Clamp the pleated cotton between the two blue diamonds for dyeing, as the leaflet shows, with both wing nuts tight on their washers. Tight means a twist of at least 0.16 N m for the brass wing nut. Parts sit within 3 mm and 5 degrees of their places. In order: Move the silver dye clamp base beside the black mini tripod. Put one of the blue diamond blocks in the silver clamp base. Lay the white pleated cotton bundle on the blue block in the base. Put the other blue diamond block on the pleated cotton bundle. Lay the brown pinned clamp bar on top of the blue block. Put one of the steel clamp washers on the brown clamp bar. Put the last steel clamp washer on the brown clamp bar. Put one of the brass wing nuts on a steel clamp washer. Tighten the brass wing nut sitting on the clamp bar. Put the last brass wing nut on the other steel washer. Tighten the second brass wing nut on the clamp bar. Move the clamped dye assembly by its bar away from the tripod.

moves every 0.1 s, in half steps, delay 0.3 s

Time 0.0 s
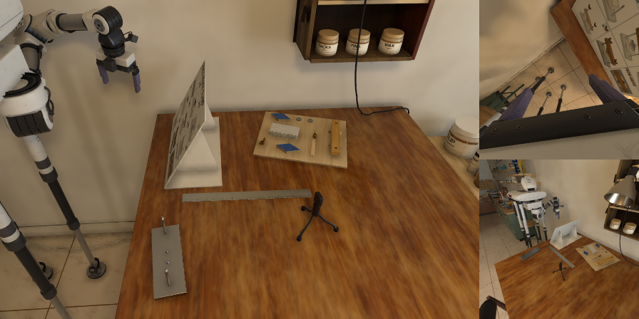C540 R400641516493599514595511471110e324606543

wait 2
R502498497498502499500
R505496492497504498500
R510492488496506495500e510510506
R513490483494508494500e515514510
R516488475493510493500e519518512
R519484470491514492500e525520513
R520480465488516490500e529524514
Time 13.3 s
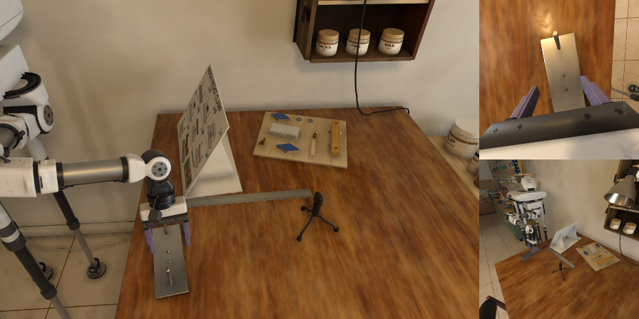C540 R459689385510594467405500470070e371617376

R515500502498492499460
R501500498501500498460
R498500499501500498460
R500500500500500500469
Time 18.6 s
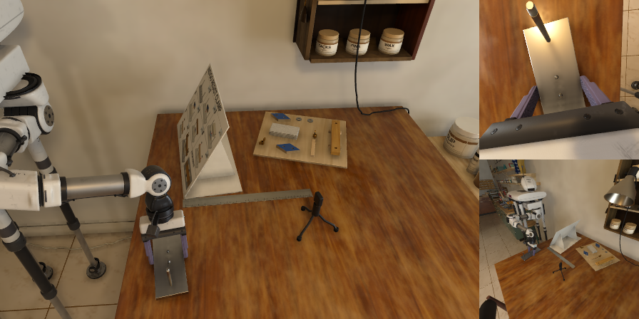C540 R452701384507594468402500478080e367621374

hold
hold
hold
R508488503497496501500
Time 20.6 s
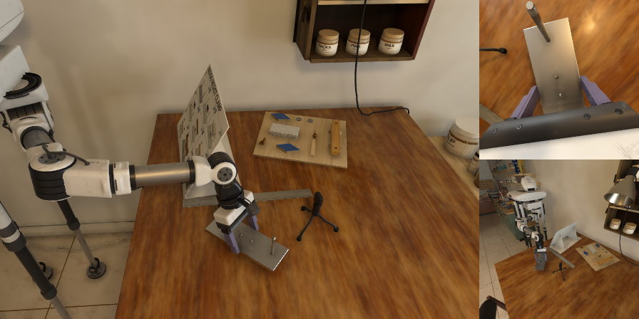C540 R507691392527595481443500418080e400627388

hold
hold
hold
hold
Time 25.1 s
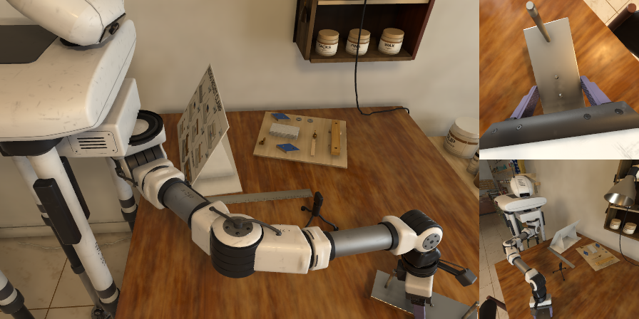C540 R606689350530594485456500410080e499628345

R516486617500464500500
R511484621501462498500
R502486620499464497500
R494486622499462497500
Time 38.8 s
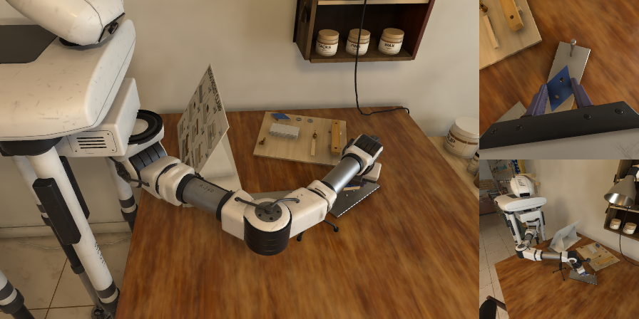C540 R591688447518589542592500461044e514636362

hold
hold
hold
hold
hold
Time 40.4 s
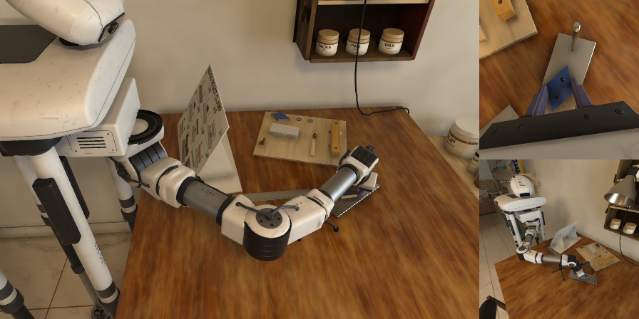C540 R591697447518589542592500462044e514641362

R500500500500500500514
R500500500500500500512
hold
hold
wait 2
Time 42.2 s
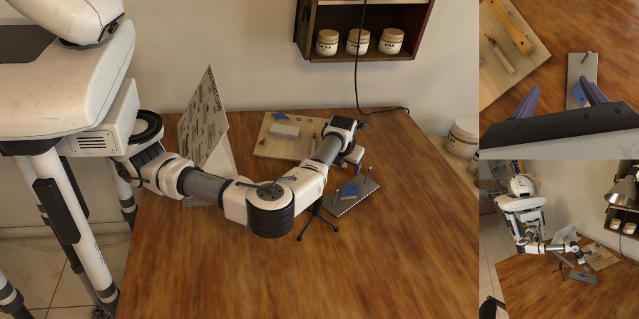C540 R585681461531588536576499435078e515626365

R454502591500542500500
R454500591500542500500
R455500590501542498500
R453500589501542498500
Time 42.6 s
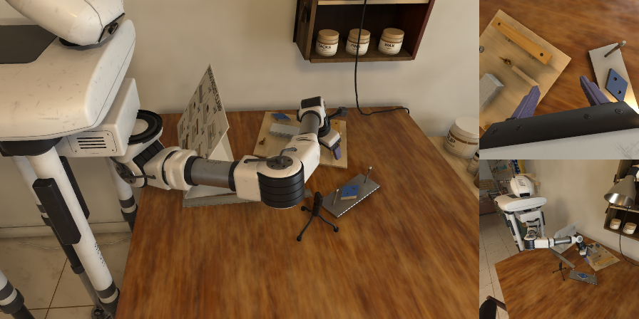C540 R574681482542587525552499414078e523619383

R453500589499540497500
R453500589499540497500
R454502587499542497500
R455502585501542498500
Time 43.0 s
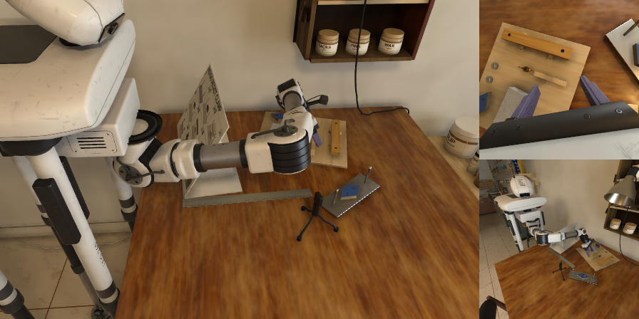C540 R566681499548587514528500404078e527616399

R456504581499540497500
R460508574499540497500
R466516561499538497500
R475522543499534497500
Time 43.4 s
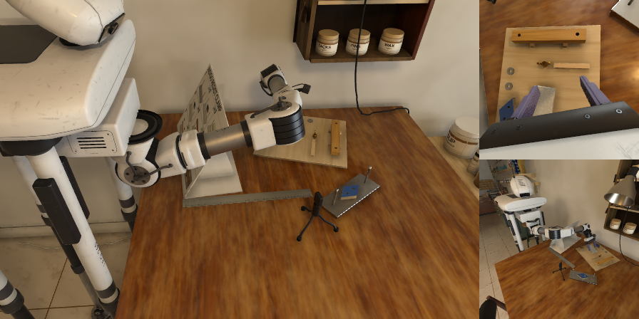C540 R557681517552586500499500400078e527617425

R485528524499526497500
R494528510
R499524502500504500500
hold
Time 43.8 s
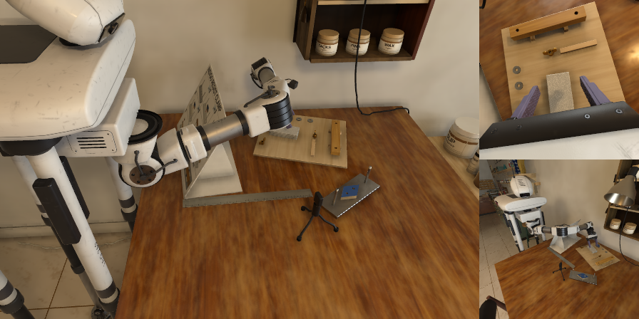C540 R551685528551585485472500404078e521622448

hold
hold
hold
hold
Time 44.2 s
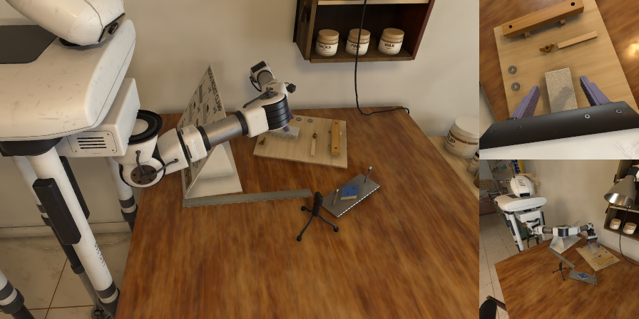C540 R550688529551585484470500405078e521624450

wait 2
R499508502502500501497
R498518503
R498528503
R498530503
R499530502
R499528502
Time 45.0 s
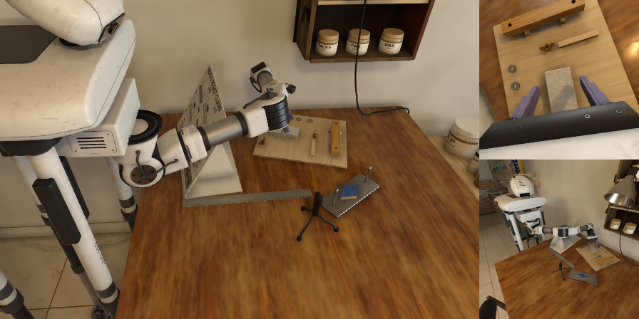C540 R550690529550585484470500404078e521625450

R500524500
R500520500500500500497
hold
R500504500500500500497
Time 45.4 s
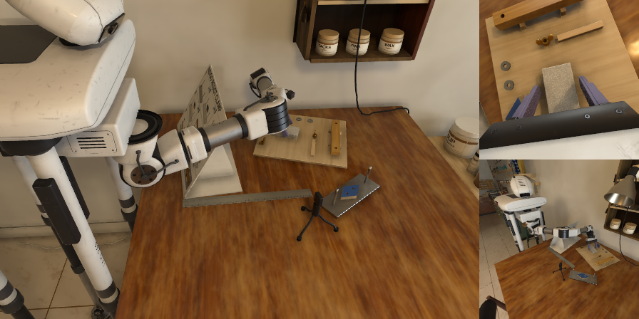C540 R550696529550585484470500405075e521628451

hold
R500500500500500500497
hold
R500500500500500500497
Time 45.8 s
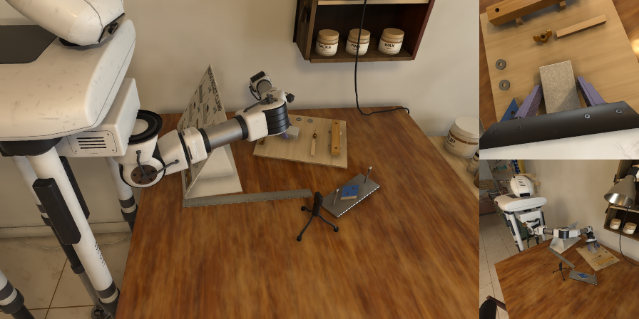C540 R550698529550585484470500405069e521629451

hold
R500500500500500500497
hold
R500500500500500500497
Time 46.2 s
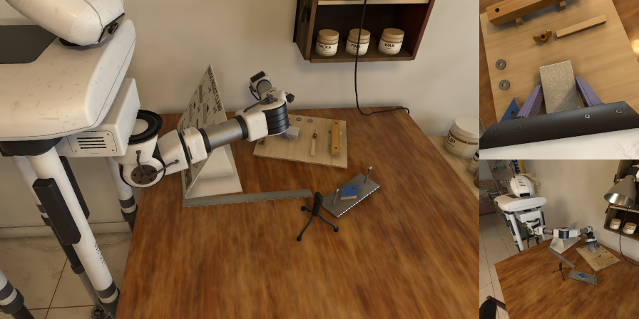C540 R550698529550585484470500405063e521629451

hold
R500500500500500500497
hold
hold
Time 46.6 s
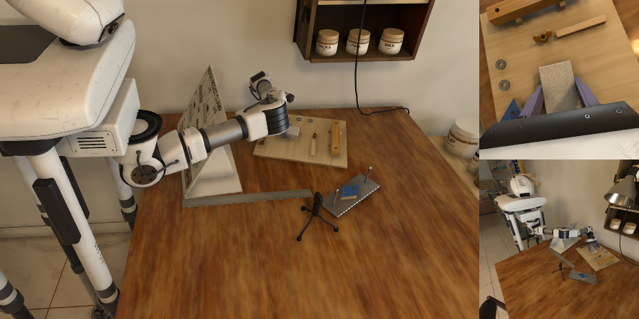C540 R550698529550585484470500405058e521629451

hold
R500488500
R500472500
R503444495500496500500
R507426485500492500500
R522424462500482500500
R538440436500474500500
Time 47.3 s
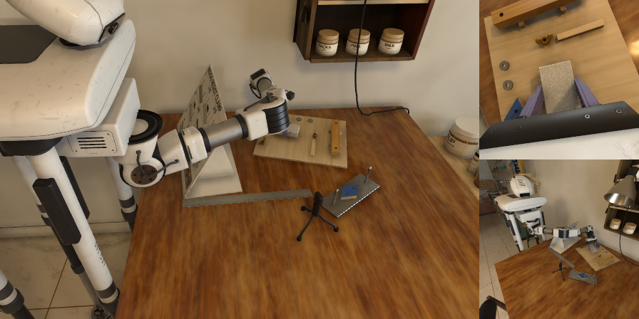C540 R550695529551585484471500404057e521628451

R549462415500470500500
R552480407502470501500
R553494406502472501500
R554498404500472500500
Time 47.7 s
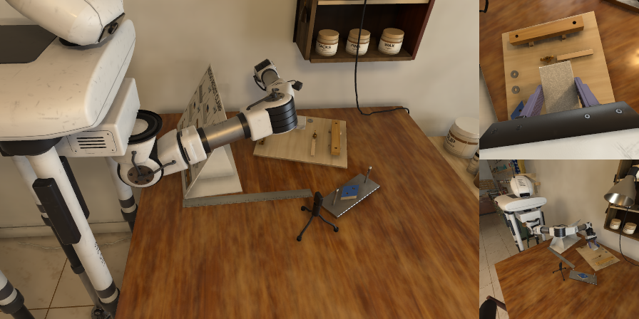C540 R557680518553585493487500401057e526617433

R553500406500472500500
R553498406500472500500
R553500406500474500500
R551500405500474500500
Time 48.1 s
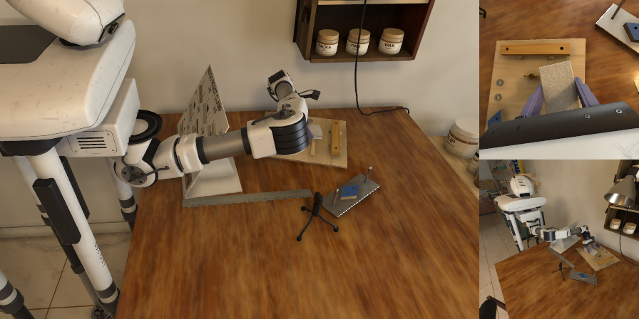C540 R566680500553585503505500400057e527615414

R551500405500472500500
R551500405502472501500
R553500406502472501500
R553500406501472498500e463512417
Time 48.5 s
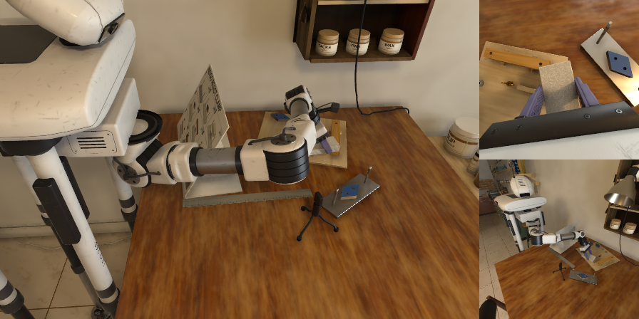C540 R576679481551585513524500403057e524615390

R552508407501470498500
R548518410500468500500
R538536429500470500500
R526548452501474498500
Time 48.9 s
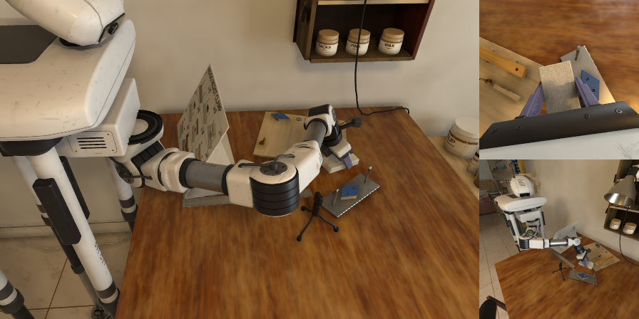C540 R587680461548585523543500410057e517618371

R511546479500484500500
R505532492
R499516502
hold
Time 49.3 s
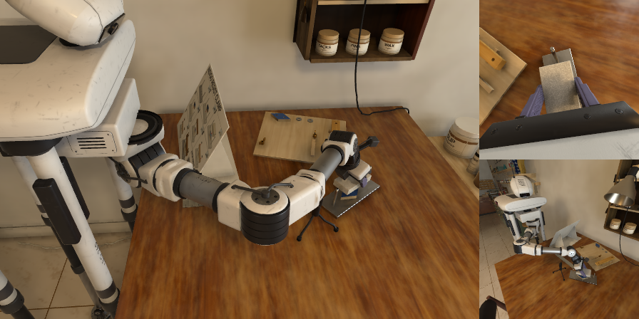C540 R594688448542585533560501420057e512626360

hold
R500500500
hold
hold
hold
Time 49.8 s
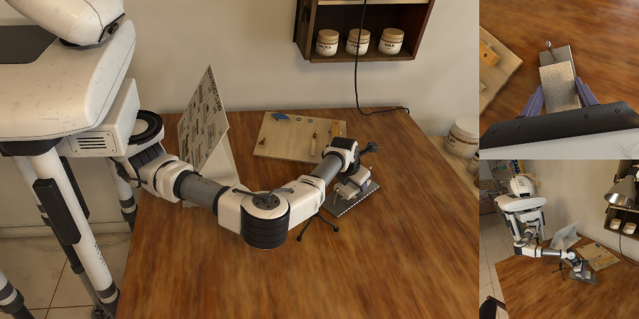C540 R594691448542585532561500420057e512629360

R500508500
R500518500498498499500
R500522500
R502516501
hold
R500502500
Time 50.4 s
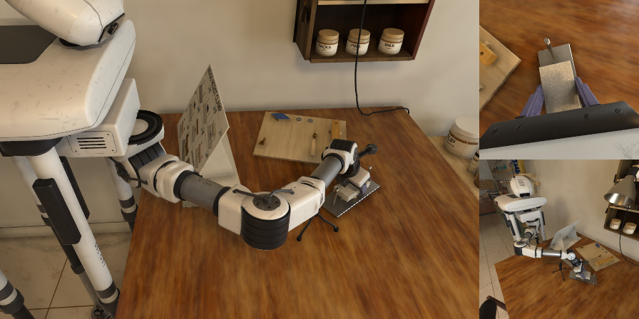C540 R594694448542585532561500421057e513630360

hold
hold
R500500500500500500512
hold
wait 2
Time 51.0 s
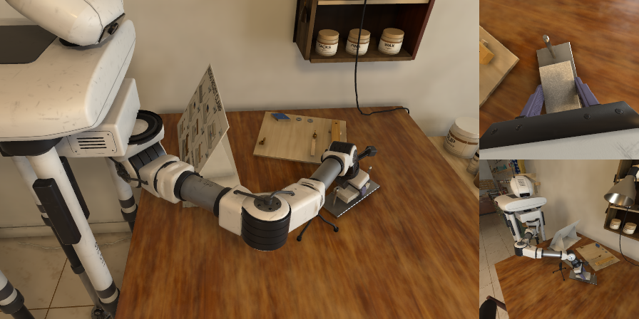C540 R594695448542585532561500421057e513630360

R500494500
R500482500
R498462503501496498500
R496442507501492498500
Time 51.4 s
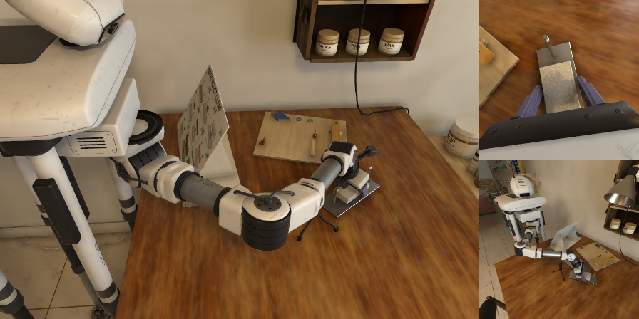C540 R594694448542585532561500421069e513630360

R480440520503484499497
R456454539503472499500
R431476553504466498500
R411486557504466498500
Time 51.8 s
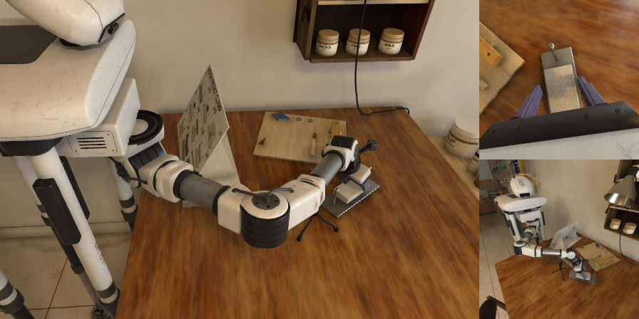C540 R594688448542584534563500423069e512628360

R401492558504468498500
R399496559504470498500
R396500559503472499500
R397500558503472499500
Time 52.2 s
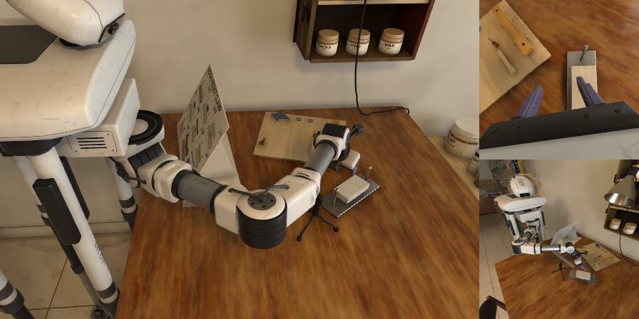C540 R581681458535583543578500437066e511626358

R399500562503472499500
R403500567504470500500
R411502576504468500500
R420504584504466500500
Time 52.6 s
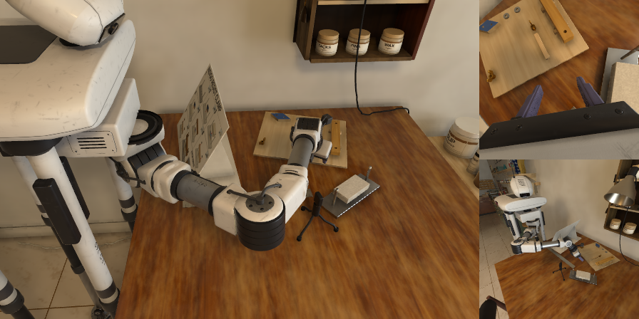C540 R560681470526582551589500454066e510626358

R433506595504464500500
R449508603504462500500
R466508609506462499500
R482510610506464499500
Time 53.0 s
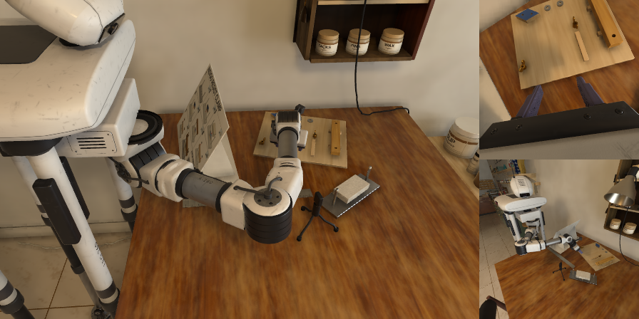C540 R542681486515580558597500475066e515628364

R497510612504464500500
R510512611504466500500
R519512609504466500500
R524512608504468500500
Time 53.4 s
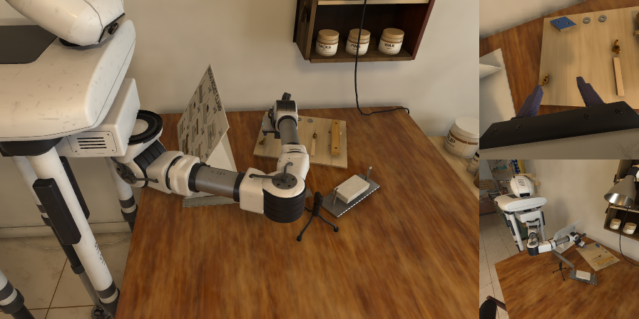C540 R535683510497578562600500505066e527636388

R528512608504468500500
R530512606504468500500
R527512603504470500500
R525512594504472500500
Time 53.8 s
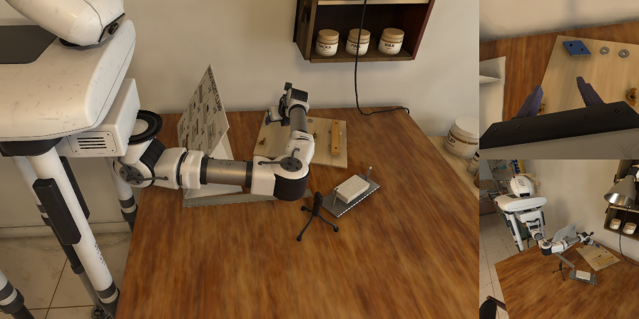C540 R538685530483577562597501526066e530642406

R521510575504478498500
R514508552504486498500
R509504527501492498500
R505500510
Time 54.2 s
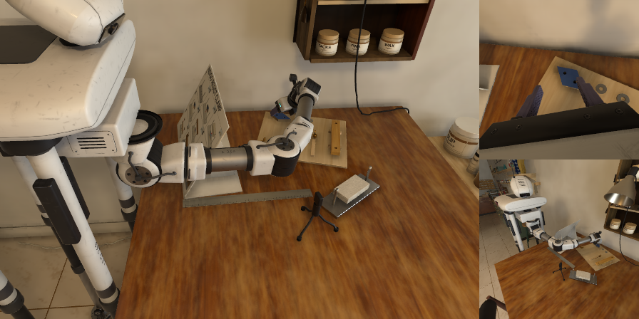C540 R543687551468575558588501547066e527647434

hold
hold
hold
hold
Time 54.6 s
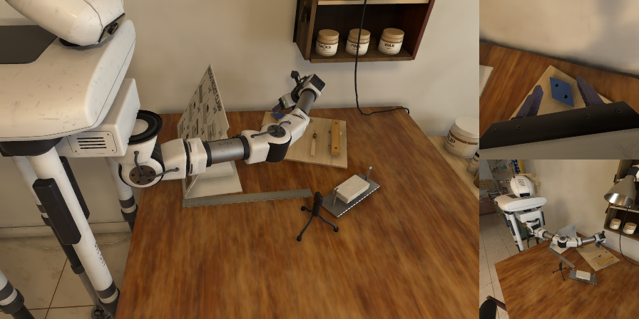C540 R545688558464574556584500553066e523647446

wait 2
R500512500500502500490
R497524501
R496536500502502501500
R496538500502502501500
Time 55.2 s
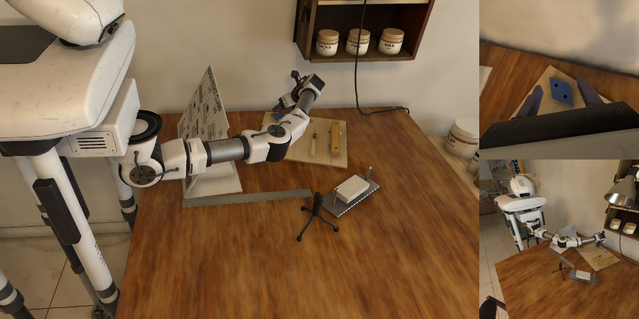C540 R545688558465575557585500553066e523647445

R498534499
R500526500
R500514500
R500506500
